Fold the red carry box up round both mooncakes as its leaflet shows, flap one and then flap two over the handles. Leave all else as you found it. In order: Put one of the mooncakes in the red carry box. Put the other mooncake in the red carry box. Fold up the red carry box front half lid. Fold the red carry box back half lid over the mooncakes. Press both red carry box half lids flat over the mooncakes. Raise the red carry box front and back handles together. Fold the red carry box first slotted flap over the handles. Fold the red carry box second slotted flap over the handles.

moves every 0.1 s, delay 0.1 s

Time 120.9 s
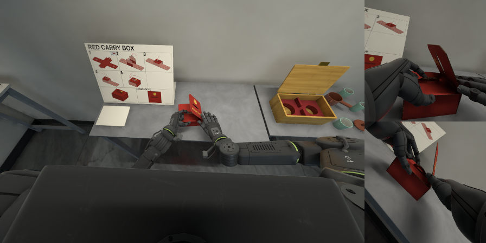C562 R530643312491593536478462590025t547587563i522621582m504629586r485621582l467603571e611587269 L507635326576552539525532409023t510484604i514433605m505463553r492464548l482466543e433624229

Ri501502495 Lt501495499i500507499m500500501
Ri501501499 Lt502496500i500506500m500500502r500501501l500500501
Lt502497500i499505500m500501503r500501502l500501502
Lt502497500i499504500m500501503r500501503l500501503
Ri501499502 Lt502498500m500501504r500501503
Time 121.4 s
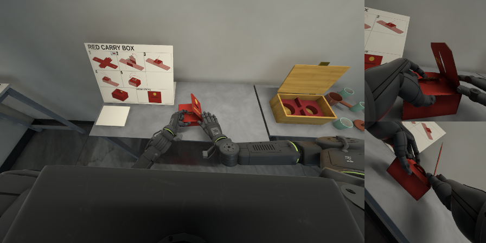C562 R530643312491593536478462590025t547587563i523622578m504629586r485621582l467603571e611587269 L507635326576552539525532409025t510486604i513432606m505463555r491465549l482466544e433624229

Li500504500r500501503l501501502
Lt501499500i500502500m500500501r500500501l500500501
Ri500499502 Lt500499500i500501500m500500498r500499499l500500499
Ri500499502 L500500500t500501500i500499500r500500499
Ri500499502 Lt500502500i500498500r500500499
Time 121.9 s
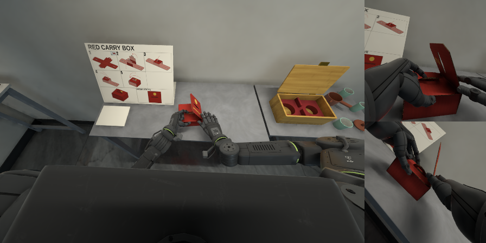C562 R530643312491593537478462590025t547587563i523621579m504629586r485621582l467603571e611587269 L507635326576552539525532409026t510486604i513432606m505464557r491465550l481466546e433624229

Ri500499502 Lt500502500i500498500
Ri500500501 Lt500503500i500497500
Ri500499502 Lt501510500i499492500m500500502r500500502l500500501
Ri500498502 Lt502515500i499485499m500500504r500501504l501501502
Ri500499501 Lt503515500i500484498m500500505r500501505l501502503
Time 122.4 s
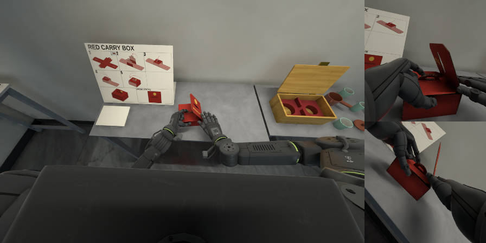C562 R530643312491593537478462590025t547587563i522621581m504629586r485621582l467603571e611587269 L507635326576552539525532408042t510497605i512420606m505464558r492465551l481467546e433624229

Li500493499m500500504r500501506l501501503
Ri501499501 Li500501501l501500503
Lr500500505l501500503
Lm500500501l500499503
Lr500499504l500499503
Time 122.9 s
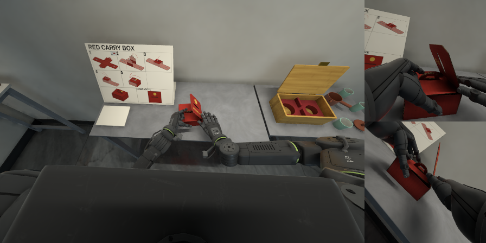C562 R530643312491593537478462590025t547587563i522620581m504629586r485621582l467603571e611587269 L506635326576552539525532409053t513506604i513416605m505464562r492467555l483468549e433624229

L501501501l500499503
hold
L501501501
Ri502499501
Lr499500501l500500501
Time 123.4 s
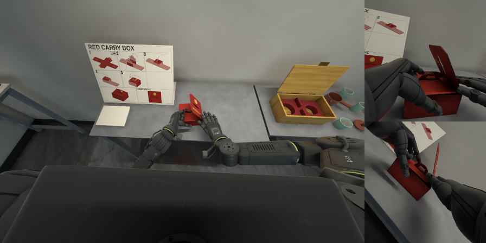C562 R530643312491593537478462590025t547587563i522620581m504629586r485621582l467603571e611587269 L506635326576552539525532409053t513506604i513417606m505464562r492466557l482467551e433624229

hold
Ll500499500
L501500500l500500499
Lr500499500
Lr501500500
hold
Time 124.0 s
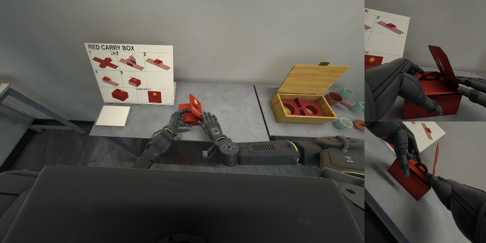C562 R530643312491593537478462590025t547587563i522620581m504629586r485621582l467603571e611587269 L507635326576552539525532408053t513506604i513417606m505464562r491466556l482467551e433624229

hold
Ri502500501 L495495497
L491491494r499500500
L491491488r499500499
Ri500498502 L496495482
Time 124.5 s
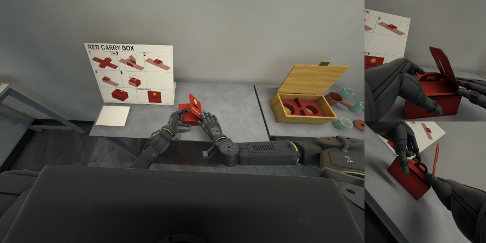C562 R530643312491593537478462590025t547587563i523621581m504629586r485621582l467603571e611587269 L505633325576552539525532408053t513506604i513417606m505464562r492466556l482467550e431623228

Ri500497503 L502500481r500500499
Ri500498502 L507502484
Ri501500499 L511505490
L512506496
Ri501501499 L509505502
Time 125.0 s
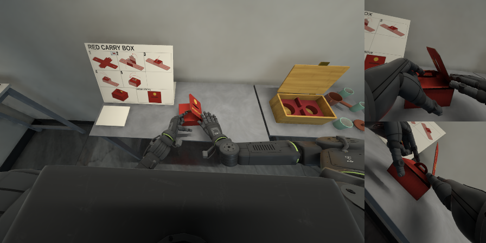C562 R530643312491593537478462590024t547587563i523620582m504629586r485621582l467603571e611587269 L507634319576552539525532408053t513506604i513417606m505464562r491466555l482467550e433623222

L504502507
L501500511
L499500512e496502516
Ri501500500 L499500510
L499500504
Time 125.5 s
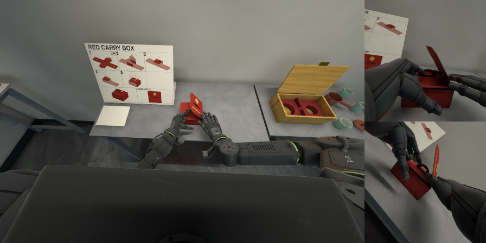C562 R530643312491593537478462590025t547587563i522621581m504629586r485621582l467603571e611587269 L508634323576552539525532409053t513506604i513417606m505464562r491466555l482467550e435624225

Ri502500500 L499500495
L499500488
L499500488
hold
hold
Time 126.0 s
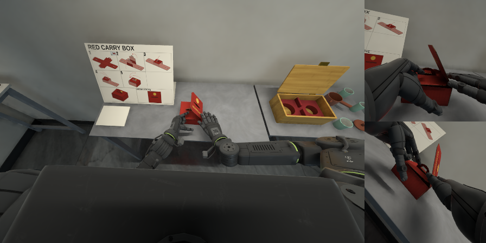C562 R530643312491593537478462590025t547587563i523622580m504629586r485621582l467603571e611587269 L508635320576552539525532408053t513506604i513417606m505464562r491466555l482467550e434623224

hold
hold
L492492504497502499500t500497500i500501500
L485486508494504499500t500495500i500503500
Ri500499501 L481483511491505499500t500495500i500502500
L481483512491505499500t500496500i500499499
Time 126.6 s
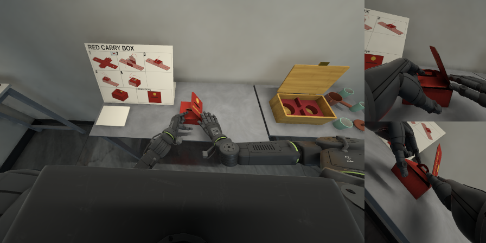C562 R530643312491593537478462590025t547587563i523622580m504629586r485621582l467603571e611587269 L505632322578552535523528407047t513502605i513421607m505464562r491466555l482467550e426622230

Ri500498501 L484486512491505499500t500496500
Ri500498502 L488489513491506500500t500496500i500497498
Ri500498502 L492493514491506500500t500496500i500492498
L495496516492506500500t500496500
Ri500498502 L497498517492505500500t500496500
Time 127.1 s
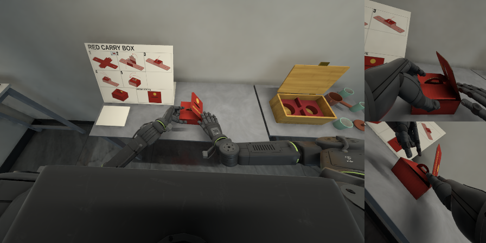C562 R530643312491593537478462590025t547587563i522620581m504629586r485621582l467603571e611587269 L501628326580555523516516403041t513497605i513422607m505464562r491466555l482467550e415619242

L500499518492505500500t500496500
Ri501499501 L502499518492505500500t500497500
Ri501499501 L503499517493505500500t500497500
L504499515494504501500t500497500
Ri501499501 L504499512495503501500
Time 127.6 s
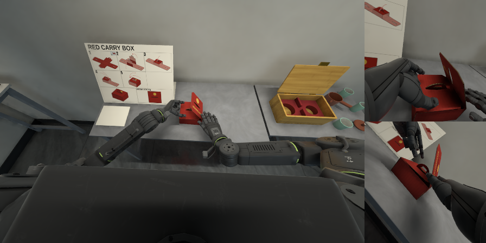C562 R530643312491593537478462590024t547587563i522620582m504629586r485621582l467603571e611587269 L501627333582557510509504401039t513492605i513417606m505464562r491466555l482467550e411614256

L504500507t500498500
L504501504
L505503501500501500500t500498500
L505505500
L504507499t500498500
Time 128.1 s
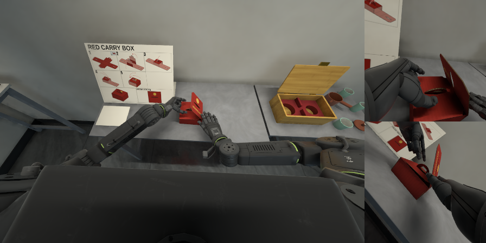C562 R530643312491593537478462590024t547587563i522620582m504629586r485621582l467603571e611587269 L503628337582558505506500400036t513489605i513416606m505464562r491466555l482467550e412613262

L504507499t500498500e503501502
Ri502499502 L504506499
L504504499t500498500
L503504499t500499500
Ri501499501 L502503499
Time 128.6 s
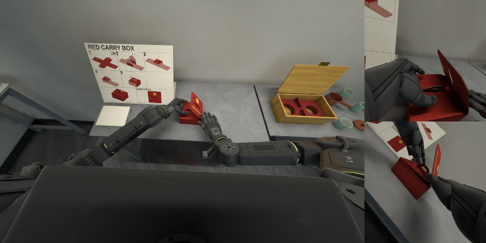C562 R530643312491593537478462590024t547587563i523620582m504629586r485621582l467603571e611587269 L505631337582558505506500400034t513487605i513416606m505464562r491466555l482467550e413613262

Lt500499500
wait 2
Ri501500500 Lt500499500
hold
Ri500500499 Lt500503500
Lt500499500i500504501
Lt500501500i500501500
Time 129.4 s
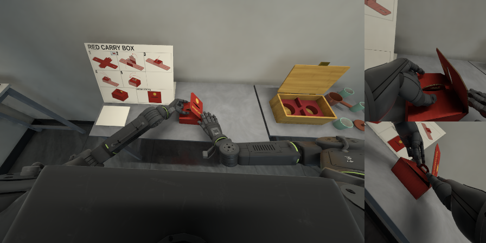C562 R530643312491593537478462590024t547587563i523620582m504629586r485621582l467603571e611587269 L505632337582558505506500400033t513486605i513416606m505464562r491466555l482467550e414614262

Ri500499502 Lt500498500i500502500
Ri500499501 Li500500499
Ri501499502 Li500498499
Ri501500500 Lt500498500i500497498
Lt500498500i500496498
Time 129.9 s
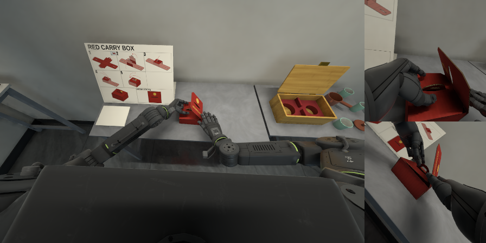C562 R530643312491593537478462590024t547587563i522620582m504629586r485621582l467603571e611587269 L505631337582558505506500400028t512485605i513423607m505464562r491466555l482467550e414614262

Ri501500500 Lt500497500i500492498
Lt500497500
Lt500497500
Ri501500500 Lt500497500
Lt500497500
Lt500497500
Lt500497500
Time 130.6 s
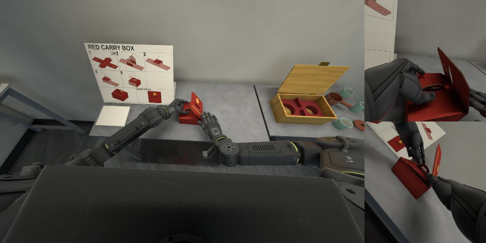C562 R530643312491593537478462590025t547587563i523620581m504629586r485621582l467603571e611587269 L505631337582558505506500400026t513479605i513417606m505464562r491466555l482467550e414614262

Lt500497500
Lt500497500
hold
Lt500498500
Lt500498500
hold
Lt500497500
hold
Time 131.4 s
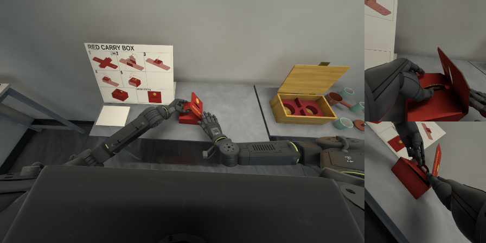C562 R530643312491593537478462590025t547587563i523620581m504629586r485621582l467603571e611587269 L505631337582558505506500400020t513473605i513417606m505464562r491466555l482467550e414614262

Lt500497500
Lt500497500
Lt500497500
Lt500497500
Lt500497500
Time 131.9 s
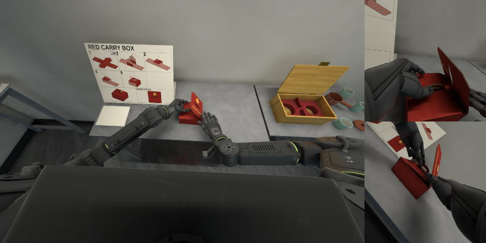C562 R530643312491593537478462590025t547587563i523620581m504629586r485621582l467603571e611587269 L505631337582558505506500400016t513469605i513416606m505464562r491466555l482467550e414614262

Lt500496500
hold
Lt500498499i499500500
Lt500494497i500507501m500500499r500500499l500500499
Lt500488494i500514502m500500497r500500497l500500498
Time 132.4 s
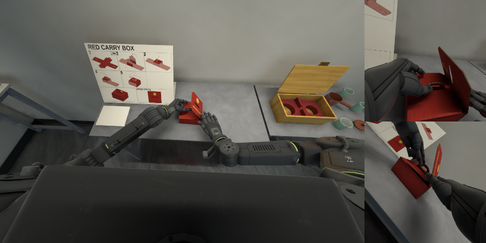C562 R530643312491593537478462590025t547587563i523621581m504629586r485621582l467603571e611587269 L505631337582558505506500400012t513465604i512417606m505464562r491466555l482467550e414614262

Ri499500500 Lt501487494i501516502l501500498
Lm500500497l501500498
Lt501496498m500500497r500500498l501500498
Lr500500498
Ri501500500 Lt500499500m500500497r500500498l500500498
Lr500500498l500500498
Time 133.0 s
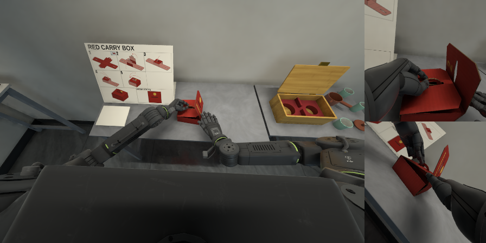C562 R530643312491593536478462590025t547587563i522621581m504629586r485621582l467603571e611587269 L505631337582558505506500400000t514453599i513434608m505464557r492466551l483467546e414614262

Lt500501501i500498500m500500497r500500498
Lt500505502i500492499r500499498l500499498
Lt499506503i499491499m500499498
L499499502t499522503
L498499507499500500500t500518502i500499500r500499499l500499499
L497499510t500511500i500503500
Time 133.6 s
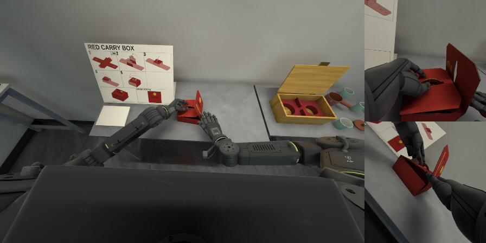C562 R530643312491593536478462590025t547587563i522621581m504629586r485621582l467603571e611587269 L505631337582558505506500400005t513462602i513426607m505463554r492466549l482466544e414614262

L496499511498500501500t500501499i500505500
L496499510498501501500t500497499i500506500m500500499r500499499
L497499509498501501500t500495499i500506501
L498499508497501501500t500496499i500505500
L499500507496501502500t500486498
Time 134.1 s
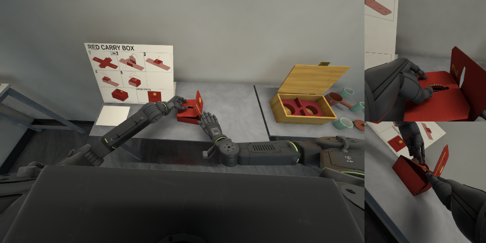C562 R530643312491593537478462590025t547587563i522621581m504629586r485621582l467603571e611587269 L504631341581558503505498400010t514470602i513432608m505463553r492464547l482465543e413612267

L501501506495502503500t501480496
L502501505494503503500t501481496i500505499
L502502503495503503500t502482496i501511496
Lt501487497i500511496
Lt500495500i500504498
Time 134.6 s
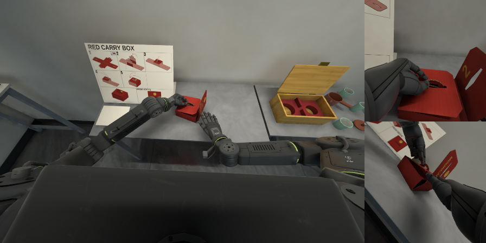C562 R530643312491593536478462590025t547587563i523621581m504629586r485621582l467603571e611587269 L504632344579561496502491400000t514453600i514439606m505462552r492464547l482465543e413609272

Lt500499500i500499500
Lt499500500i500497500m500501501
Lt499501500i499495500m500501502r500500501l500500501
R499499496 L500499499t499502501i499495501m500501503r500501503l500501502
R498499482 L501499497500496500500t499503501m500501504l501501503
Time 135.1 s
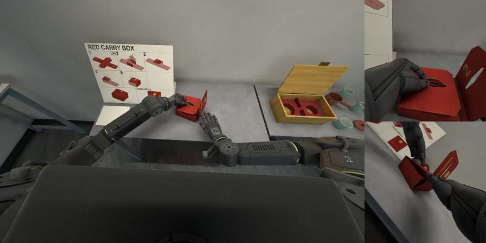C562 R530643312491593536478462590025t547587563i523621581m504629586r485621582l467603571e611587269 L504632344579562495502490401000t514454602i514437605m505462553r492464547l482465543e413609273

R497497468 L502499494500492500500t499517503i500497500m500501504r500501503l501501503
R500491465500499500500e507506479 L503499491500489500500t499526501m500501504r500501503
R504487471500498500500e510499479 L504499490500488500500t500518501i500512500m500500505
R505487483500497500500e510494485 L503500490500488500500t500513499i499506500m500500505l500500501
R504490493 L503500491500488499500t500508500r500500502l500500501
